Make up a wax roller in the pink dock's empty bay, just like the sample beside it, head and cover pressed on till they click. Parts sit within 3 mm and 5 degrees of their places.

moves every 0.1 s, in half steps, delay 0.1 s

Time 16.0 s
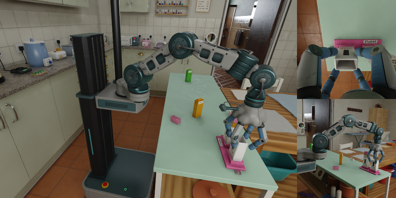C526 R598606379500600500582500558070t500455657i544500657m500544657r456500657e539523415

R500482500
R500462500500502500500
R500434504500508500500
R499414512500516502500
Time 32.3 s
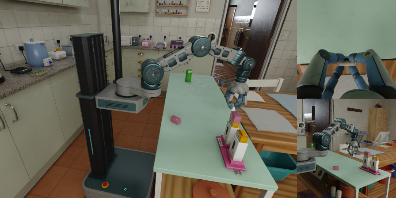C526 R636613469500600500585500552023t500480655i520500656m500521655r478500655e568530463

R486398467e473468480
R481406451
R473422430500498502500
R466438417
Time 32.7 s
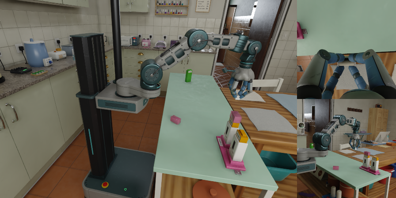C526 R633592461501600500585499553023t500480655i520500656m500521655r478500655e561522459

R460452407500498500500
R459462403500498500500
R459472401
R459478401500498502500
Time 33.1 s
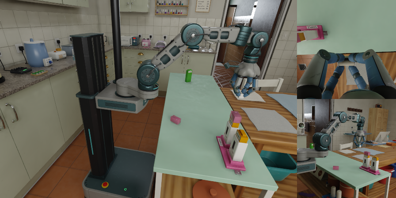C526 R626583443501600500584499554023t500480655i520500656m500521655r478500655e553516449

R457484399
R457488397
R457492397
R457496399500498500500e473502448
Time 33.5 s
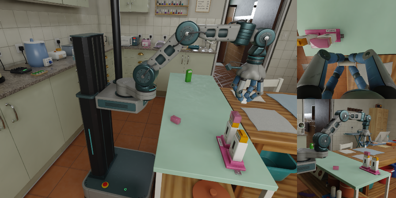C526 R615579419500600500583500555023t500480655i520500656m500521655r478500655e546513439

R457498397e473506448
R457500397500498500500e477508452
R457502399e483512451
R459508401498498500500e485516453
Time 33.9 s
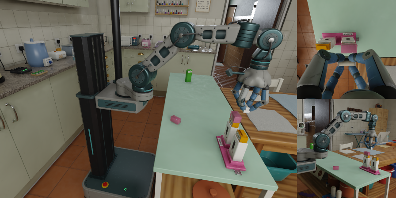C526 R606579397500600501582499557023t500480655i520500656m500521655r478500655e541514428

R462524409
R469538428
R483542457
R493538483
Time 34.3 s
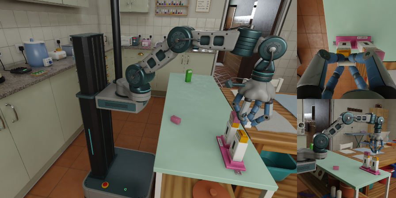C526 R598585379500600500582500557023t500480655i521500656m500522655r478500655e538518419

R500524498
hold
hold
hold
R498508500
